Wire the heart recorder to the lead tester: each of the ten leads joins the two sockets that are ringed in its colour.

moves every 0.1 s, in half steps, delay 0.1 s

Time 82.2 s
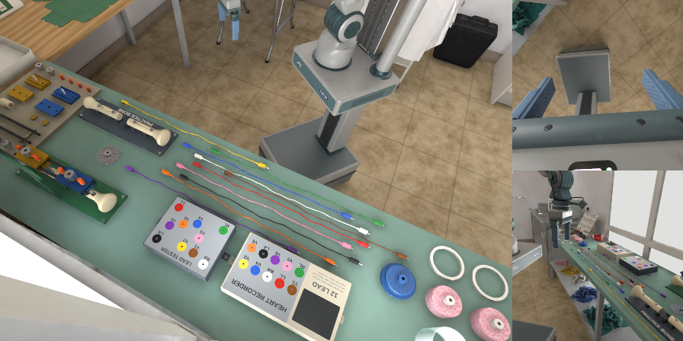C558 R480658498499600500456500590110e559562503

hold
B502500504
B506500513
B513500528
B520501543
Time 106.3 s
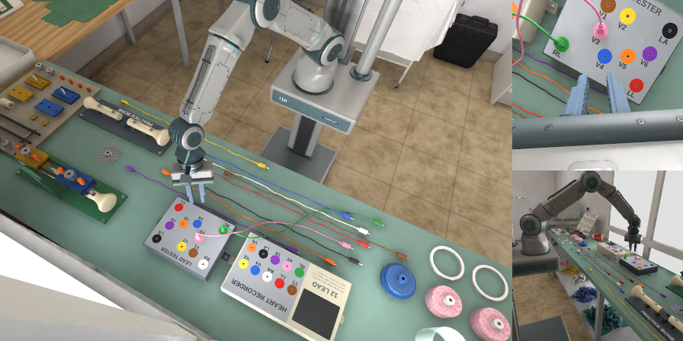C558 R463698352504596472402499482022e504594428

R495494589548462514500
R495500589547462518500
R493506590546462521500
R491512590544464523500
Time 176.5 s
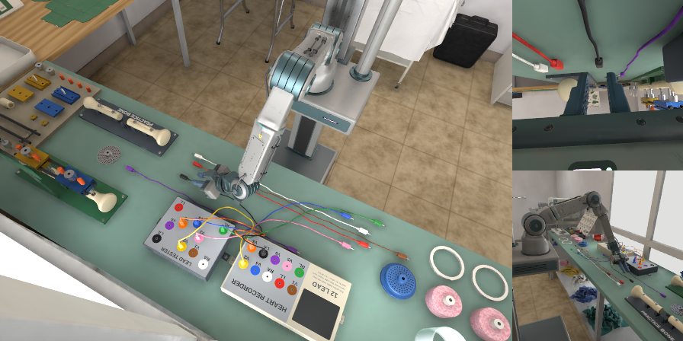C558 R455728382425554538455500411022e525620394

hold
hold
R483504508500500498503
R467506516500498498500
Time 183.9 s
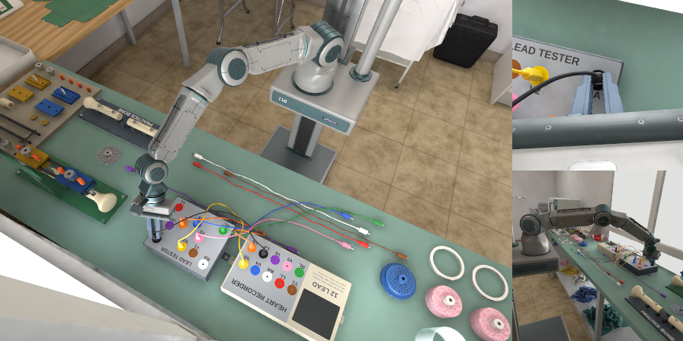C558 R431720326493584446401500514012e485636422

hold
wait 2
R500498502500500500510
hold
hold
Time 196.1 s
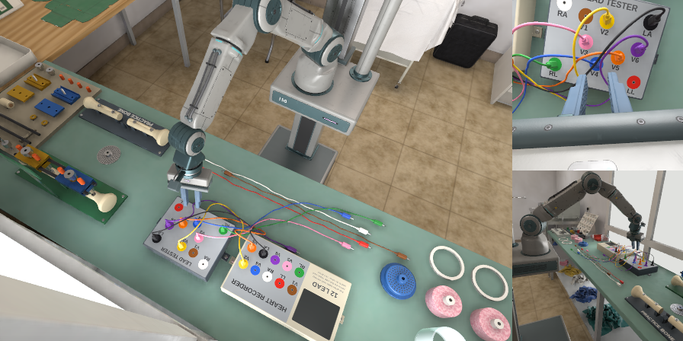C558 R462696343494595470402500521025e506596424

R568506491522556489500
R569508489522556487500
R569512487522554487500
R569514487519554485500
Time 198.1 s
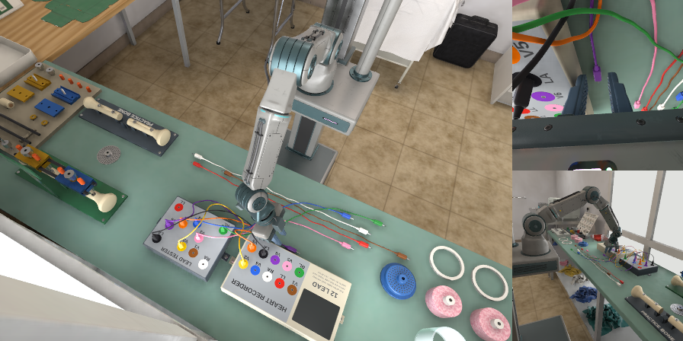C558 R530728327543588479545499589025e525614397

hold
hold
R526504486498510498496
R547512471498520498500
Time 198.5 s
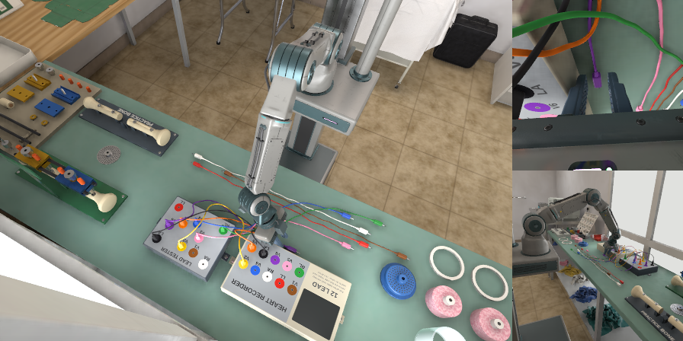C558 R531729327543588479545500589025e525614397

R542520476500516500500
R518524488
R503524497
R502518498
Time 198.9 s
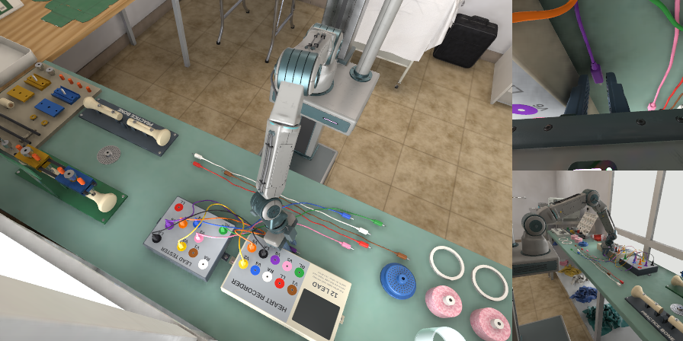C558 R538734322541587474554500584021e528617394

R502510500
hold
hold
R500500500500500500479
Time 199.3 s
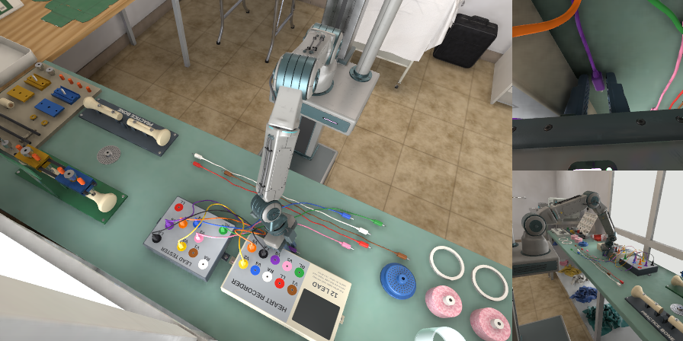C558 R538735322541587474554500584021e528618394

hold
hold
hold
hold
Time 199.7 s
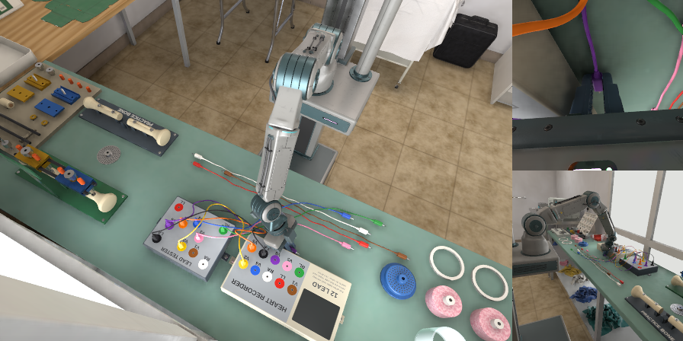C558 R538735322541587474554500584012e528618394

hold
R500470500
R500440500503496503500
R498420500510484516500
R498422500517472531500
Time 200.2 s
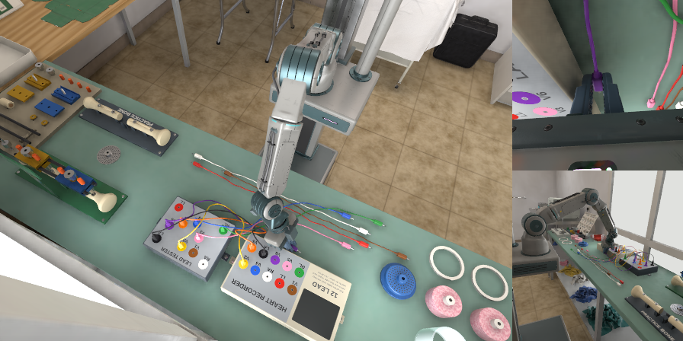C558 R538727322540589476552500586012e530614395

R495430497519466541500
R495440497518464543500
R493444497514462546500
R491446496512462546500
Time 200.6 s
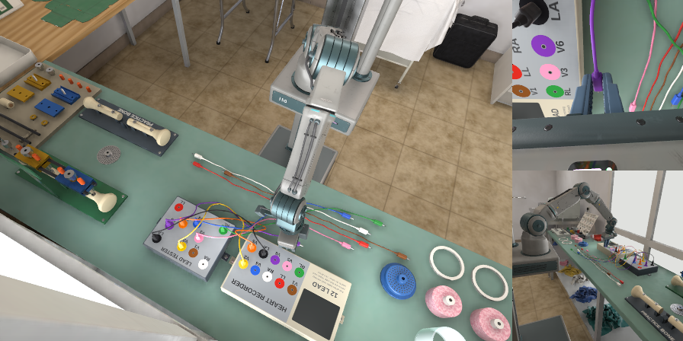C558 R537712322513599496526500597012e552606394

R490446494508462547500
R490448492505464548500
R488446490503464549500
R485446489500462547500
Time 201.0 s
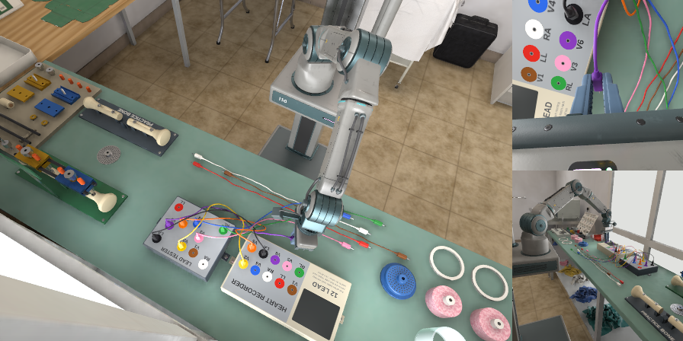C558 R535701320479598499499501600012e567602396

R483448487496462546500
R482452485492464547500
R480454482488464546500
R474460477486462546500
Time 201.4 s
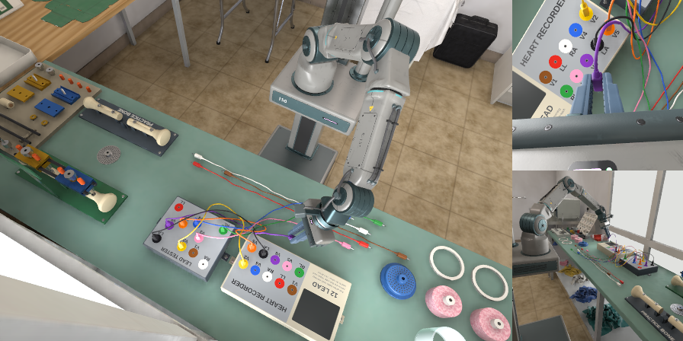C558 R532690317450585485472501596012e581599401

R466480475483464545500
R465504471481464543500
R472532475479464542500
R480554484478464538500
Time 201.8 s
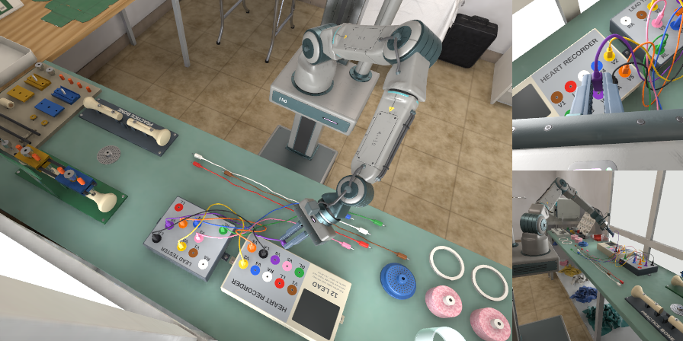C558 R525690312434563459448500585012e598607402

R490576490481472527500
R494588493487484517500
R493580497492494508500
R498560500497498503500
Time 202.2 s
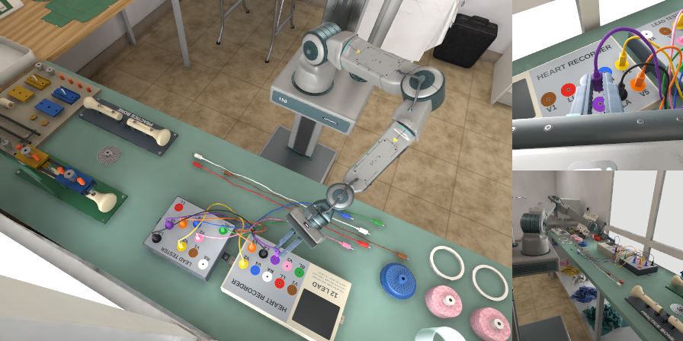C558 R524706310433549444436500577012e616637400

R498532502
R498512500
hold
hold
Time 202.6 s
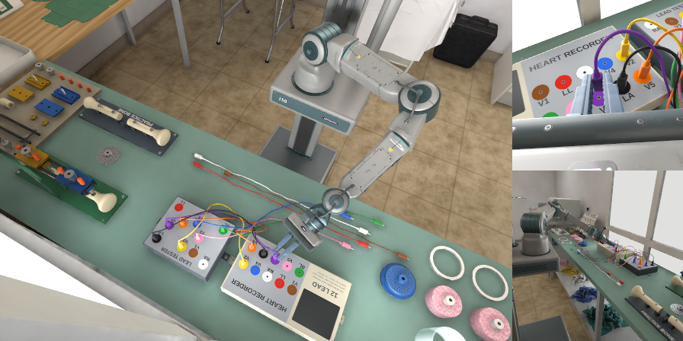C558 R523710310433549444436500577012e616641399

R500508502
R502516502
R502520500
R500516500
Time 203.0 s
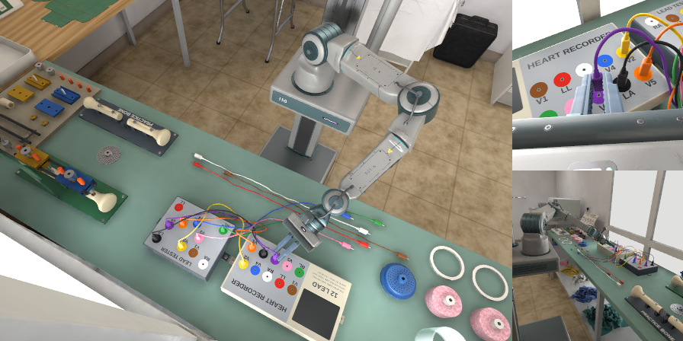C558 R524713310433549444436500577012e617643399

R498514500
R500514500
hold
R498508500
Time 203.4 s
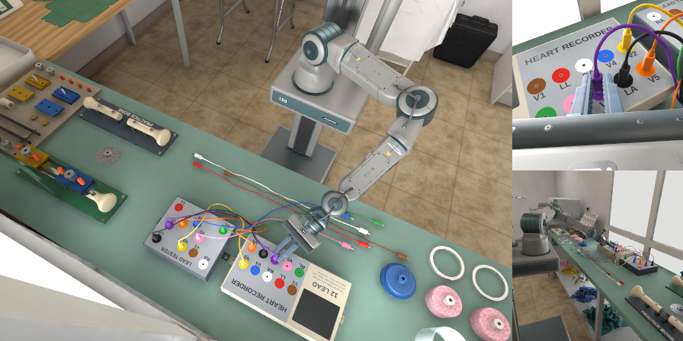C558 R524715310433548444436501577012e617645399

hold
hold
R498512500
R498520500
R498526500
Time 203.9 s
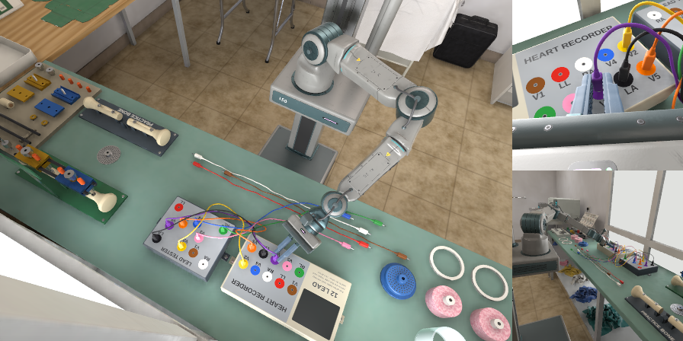C558 R524716310433548444436501577012e617647399

R498530500
hold
R498520500
R498510500
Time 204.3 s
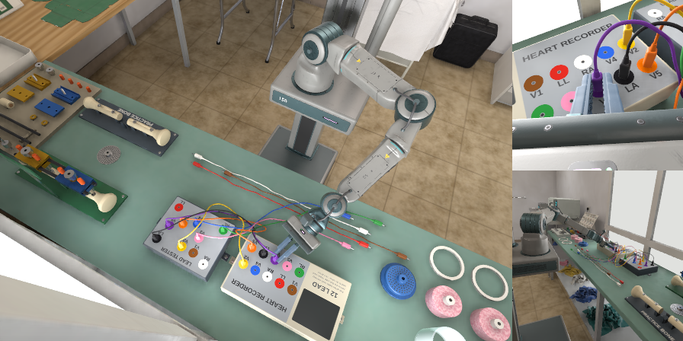C558 R524717310432547443436501577012e618650399

R498498500
R498496500
hold
hold
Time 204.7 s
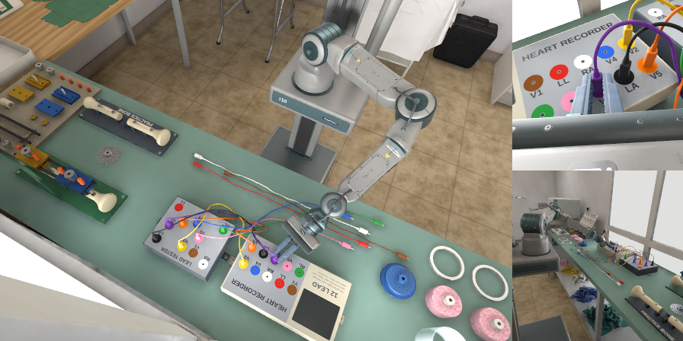C558 R524717310433549444436501577012e617647399

R498494500500500500510
hold
hold
R500502502
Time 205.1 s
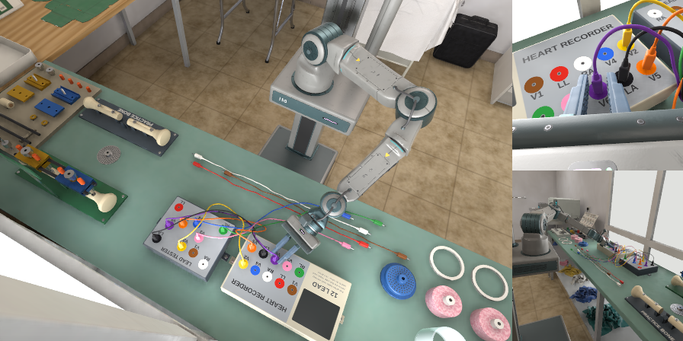C558 R524716310433549444436501577022e616646399

R510490508
R525468521
R540450534503504495500
R550444542511512485500
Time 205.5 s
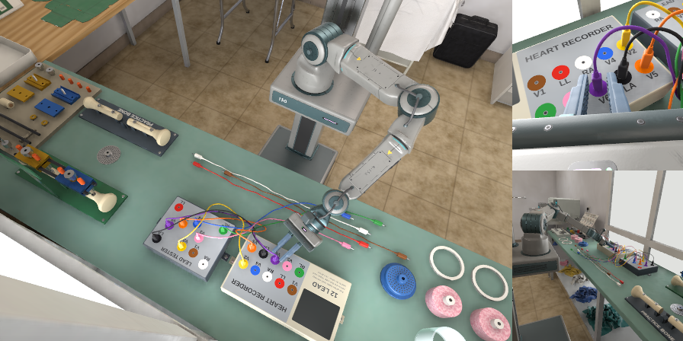C558 R526714312433549444436501577022e619644401

R550448540521518475500e434318515
R542460534527524463500e378316503
R539470526527528457500e352348498
R538476524526530453500
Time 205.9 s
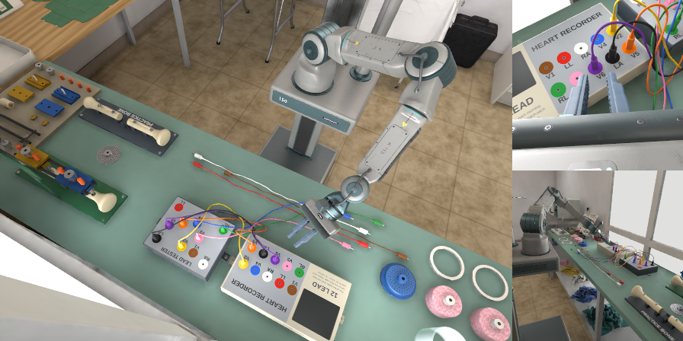C558 R537703321438569462448501585022e600605404

R538478524524530452500
R540484524521530448500
R542490523519530447500
R542496523517530447500
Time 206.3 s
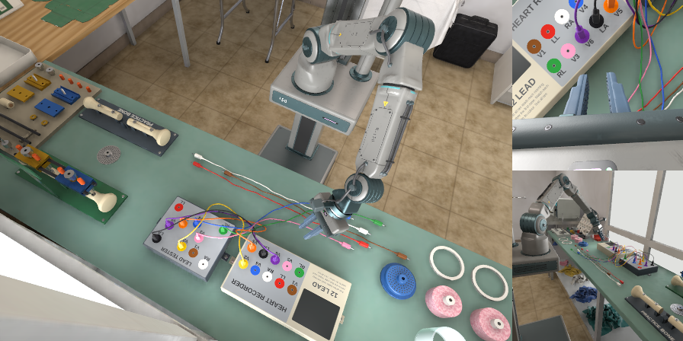C558 R544699325457589484465500594022e582595404

R542502523513530446500
R541508520510530444500
R541514518508530445500
R540520516504530446500
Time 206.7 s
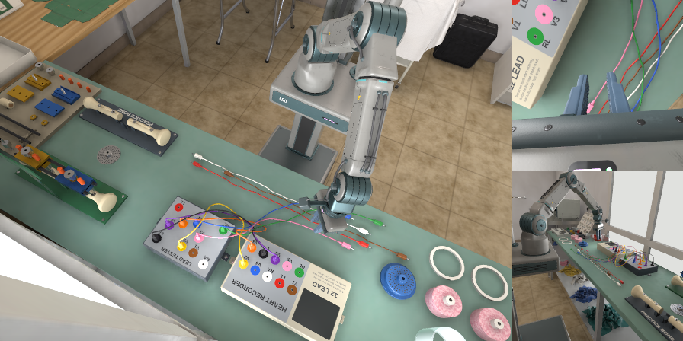C558 R553699330492600498486501599022e566592403

R540526514502530444500
R536530513498530445500
R531534510496530446500
R530536506492530444500
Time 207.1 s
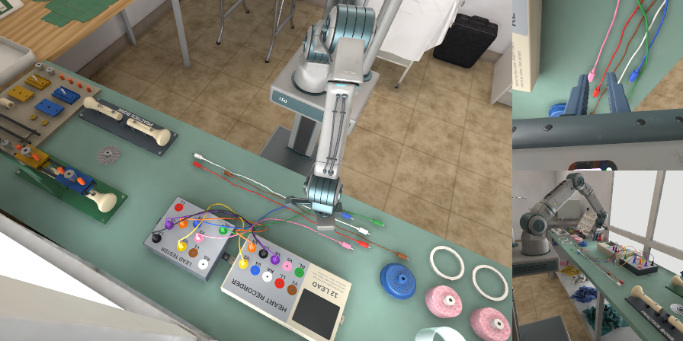C558 R561705333529596498507500600022e551594403

R527538502490530445500
R523538501486530448500
R522544499484530448500
R521554495481530451500
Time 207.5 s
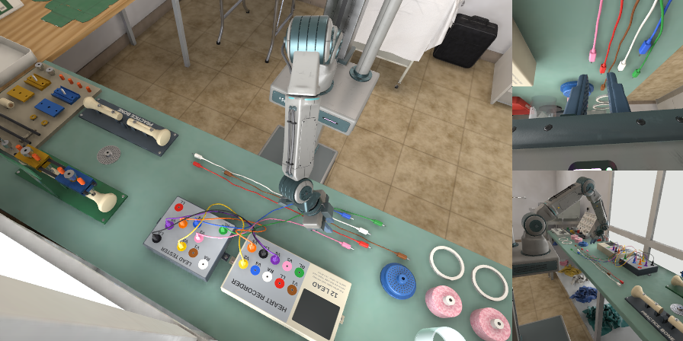C558 R567712334561577482528500596022e530601403

R521560491483526459500
R519562492489516476500
R515552493495506489500
R507528496
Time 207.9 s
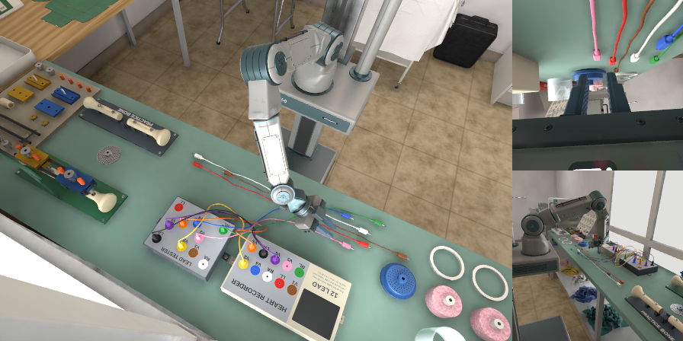C558 R571725333575556464544500590022e508622404

R502508500
hold
hold
hold
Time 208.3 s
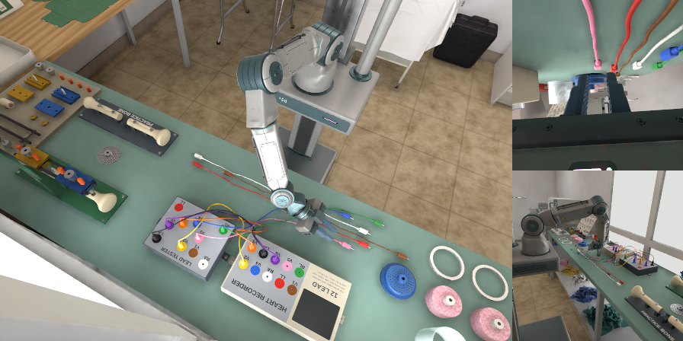C558 R572728332575554463544500590022e507626403

R517504492500500500503
R533508484
R543510480
R539510481
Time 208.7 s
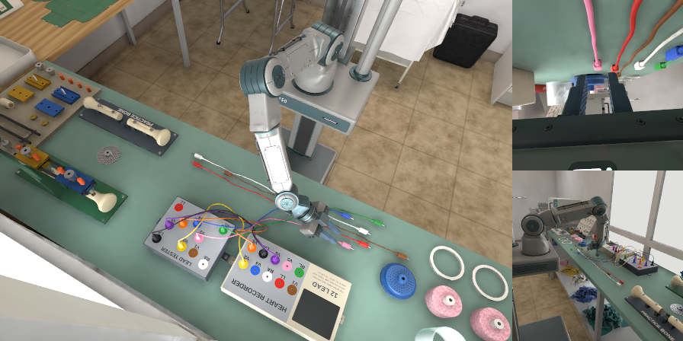C558 R576729330575554463544500590025e508628401

R533518484
R524526487
R519526492
R513518493
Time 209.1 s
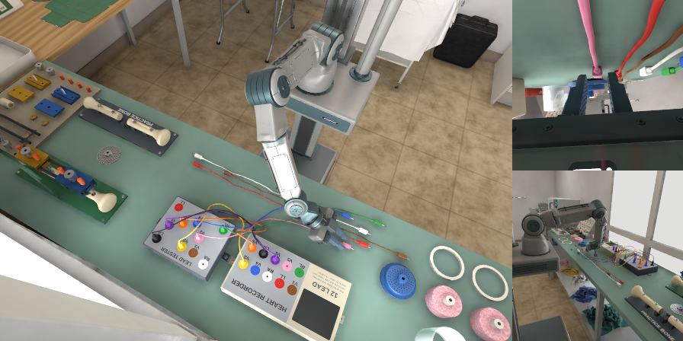C558 R583734327575554463544500590025e512634397

R508510498
R502504500
hold
R500502500500500500475
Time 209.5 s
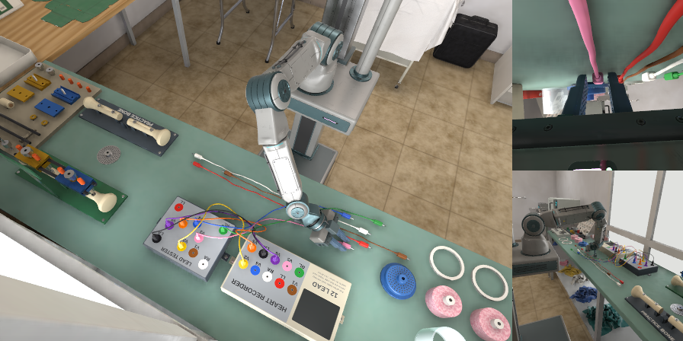C558 R584735327576554463544500590025e513635396

hold
hold
R502502502500500502500
hold
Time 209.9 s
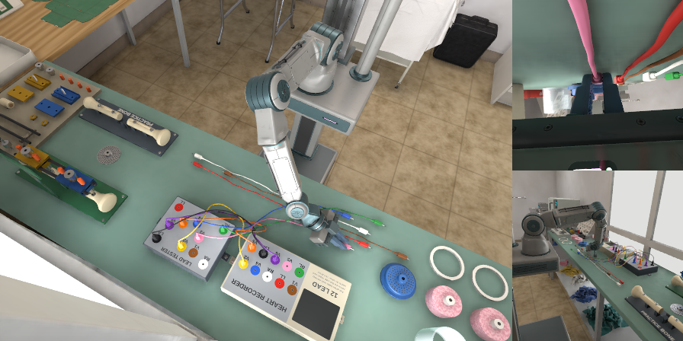C558 R584735326575554463544500590012e512635396

hold
hold
R500474502
R498444500503498503500
R489420496507488515500
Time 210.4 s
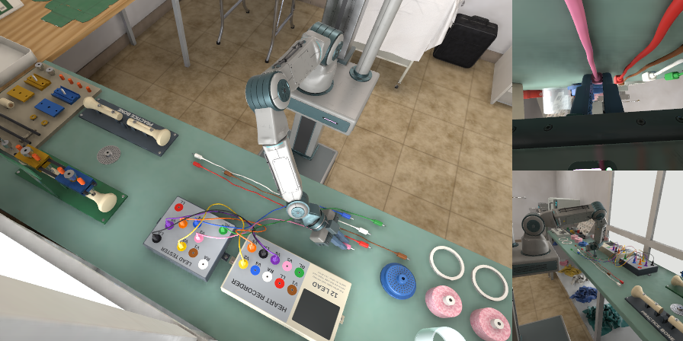C558 R584732326575555463544500590012e514629397

R483416496513478530500
R477422491515470540500
R471434488514468544500
R462446486513468548500
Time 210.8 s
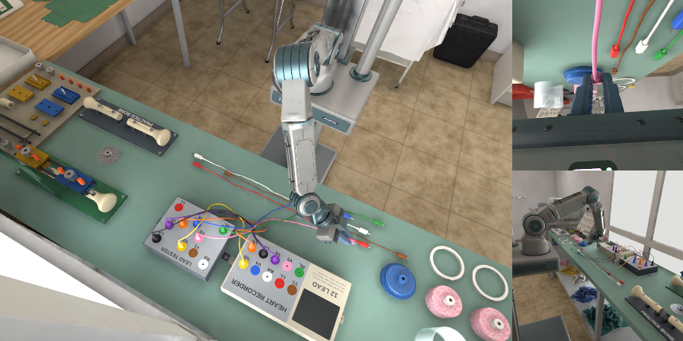C558 R581715325566572480529500596012e537607397

R458450485511468549500
R455454483507468550500
R451460482505468550500
R449462481501468549500
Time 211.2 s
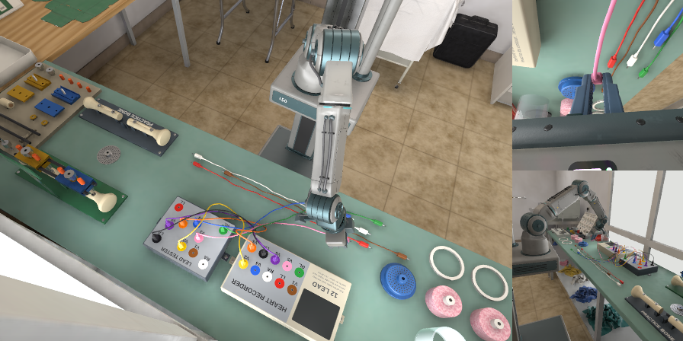C558 R573706322544590496509500600012e550602396

R446466479499468549500
R442470478496468548500
R441476476492468549500
R441480476490468547500
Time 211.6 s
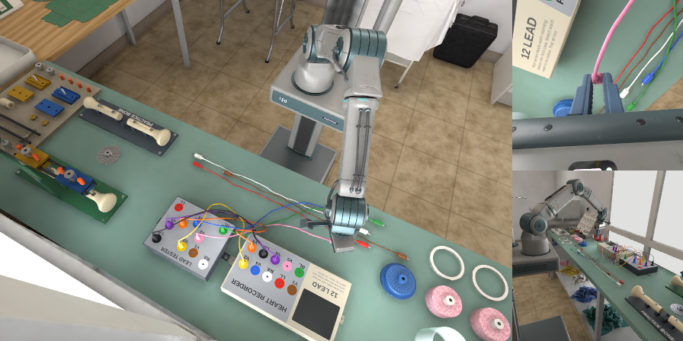C558 R562698318511599501486500599012e562602396

R441482476488468548500
R437488475484468547500
R437496475481468545500
R433508474479470544500
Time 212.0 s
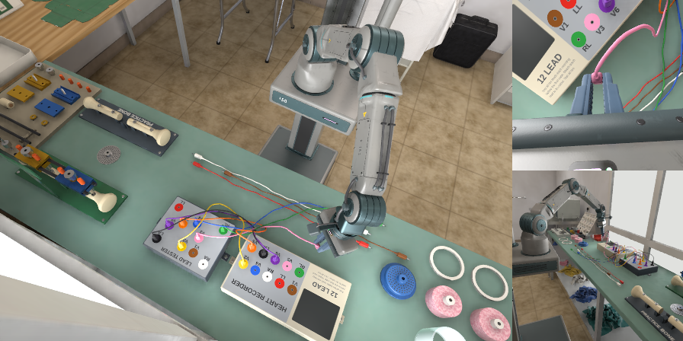C558 R548694312474596488461500592012e572600398

R432522472480472539500
R441552476486478528500
R455576481491488514500
R473576490495496505500
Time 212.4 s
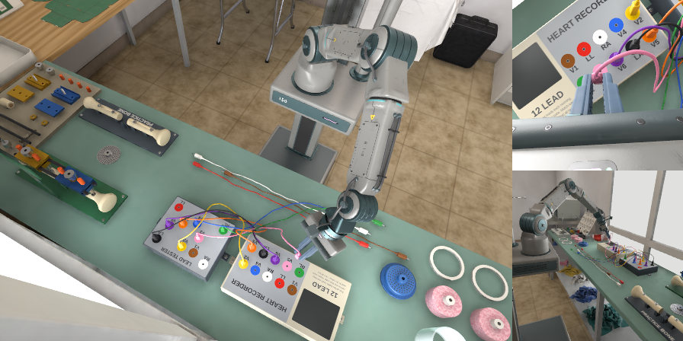C558 R535701307455585471445499584012e578606395

R491556498
R498528502
R500510502
hold
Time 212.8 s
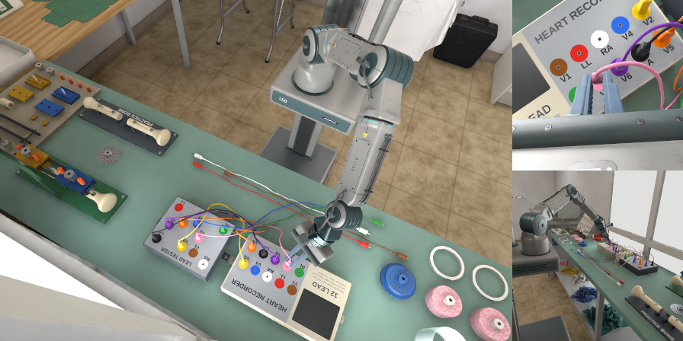C558 R533711306455584470444500583012e578611393

hold
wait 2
R498506500
R498512498
R500516498
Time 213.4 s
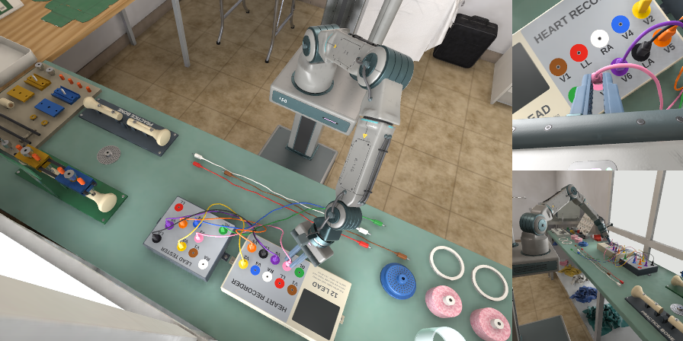C558 R533712306455584470445500583012e578612392

R500516500
R500516502
R500516500
R498514500
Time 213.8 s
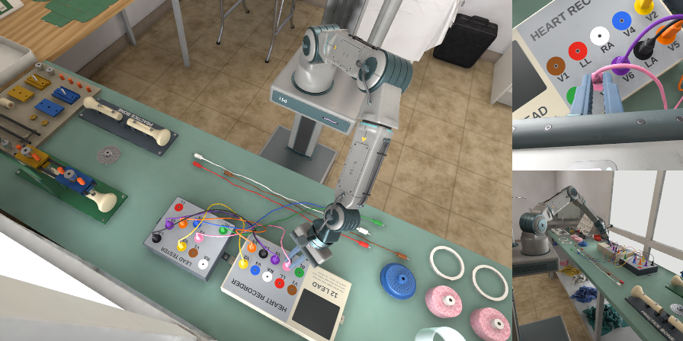C558 R533715306455584469445500583012e579614391

hold
R498506500
hold
R498506500
R498514500
R498524500
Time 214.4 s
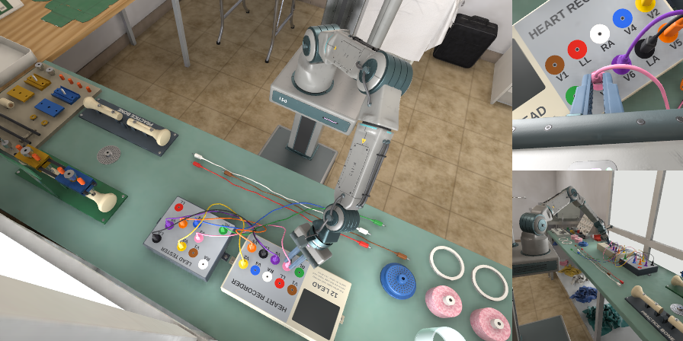C558 R533716306455584469445500583012e579614391

R498528500
R498534500
hold
hold
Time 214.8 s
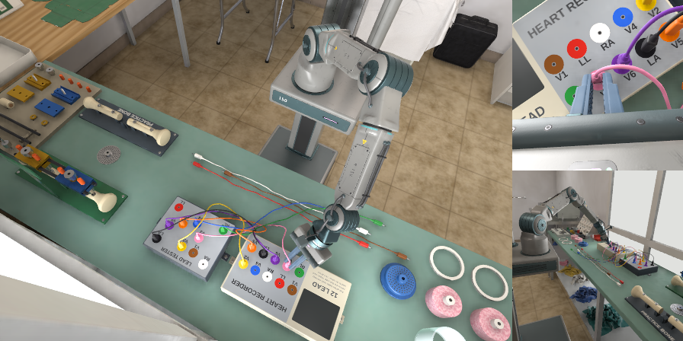C558 R533718306454583469445501583012e580616391

R498510500
R498498500
R498496500
hold
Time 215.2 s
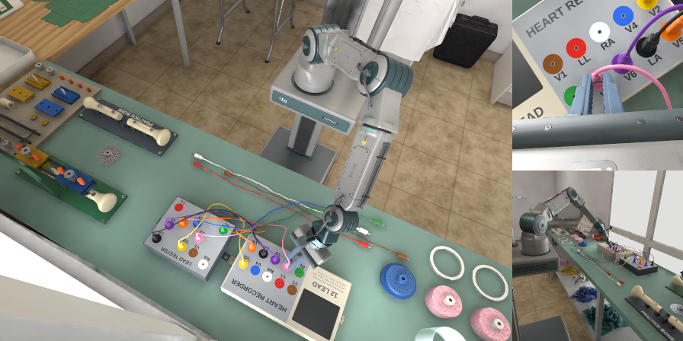C558 R533718306454584469444500583012e579615391

hold
R500500500
hold
hold
hold
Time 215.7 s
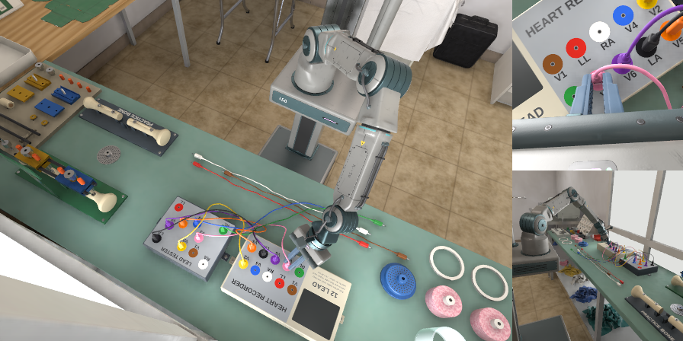C558 R533718306455584470445500583012e579615391

R500500502500500500510
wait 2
R500500500
R502488502
R512462510
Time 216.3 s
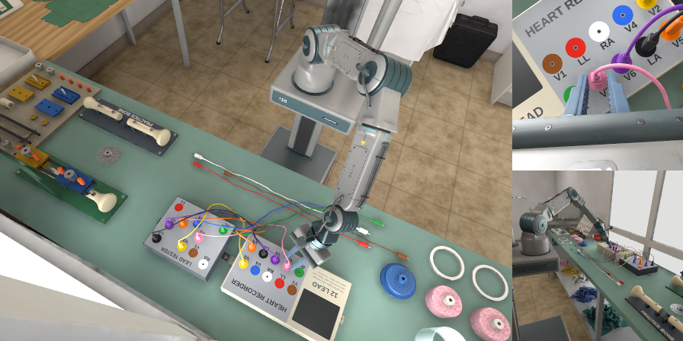C558 R533717306455584470445500583022e579614391

R529434520502502498500
R549416536507506492500
R559416546511514483500
R565436551516524470500
